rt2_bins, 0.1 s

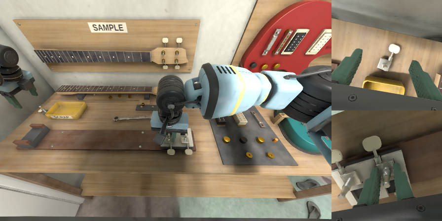R 428 -10 907, 0 0 -100, 8 100 0, 21. L 595 629 951, 1 34 -94, 100 -2 0, 76. Base. Camera 201 0 1294, 69 0 -72, 1 -100 0

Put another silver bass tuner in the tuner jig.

0 128 128 137 128 128 128 206 128 125 122 128 128 128 168 128 128 128
